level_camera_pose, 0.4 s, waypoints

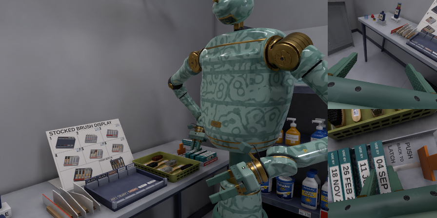R 171 472 1459, -32 89 -33, -72 0 69, 25. L 131 335 675, -91 41 6, 10 8 99, 110. Base. Camera 1338, 0 14 99, 100 3 0
R543618615468589467428500569025 L533584419409541506510508599110 B500500500

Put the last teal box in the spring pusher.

R543618615469589467428500569040
